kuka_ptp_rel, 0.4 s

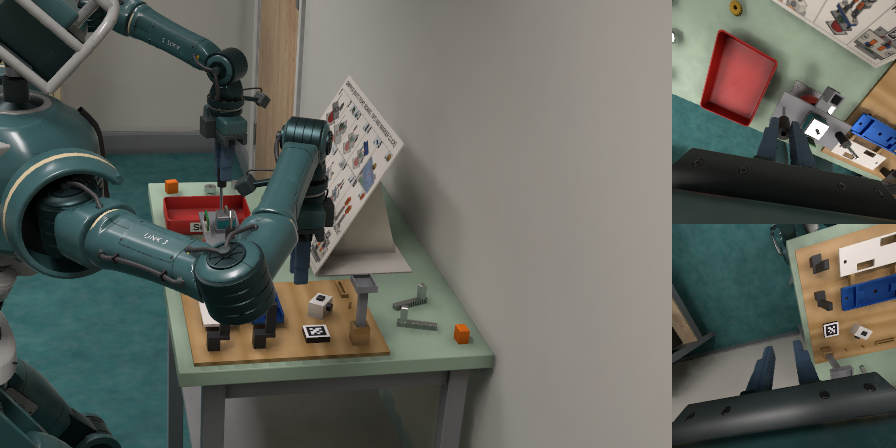R joints 97 70 -77 119 -78 106 -113, 368 -302 190, 0 -1 -100, 28 96 -1, 26. L joints 126 40 -126 104 -65 75 -128, 448 196 147, -1 0 -100, -1 -100 0, 16. Torso joints 323. Base. Camera -293 -1592 930, 44 80 -41, 89 -46 7

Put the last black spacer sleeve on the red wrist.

L: PTP_REL {A1 -1.01, A2 -0.01, A3 -0.31, A4 0.33, A5 -0.96, A6 -1.03, A7 0.41}
L: GRIP(0.0)
